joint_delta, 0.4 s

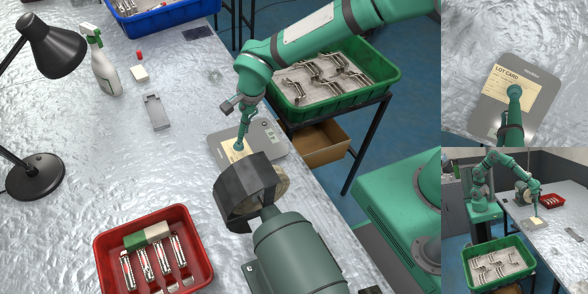R joints -52 13 23 93 -13 50 92, 403 440 904, 8 11 -99, 79 59 13, 40. Torso joints 535. Camera -167 677 1661, 60 -19 -77, -36 -93 -5

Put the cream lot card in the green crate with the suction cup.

R505582488441475579471500
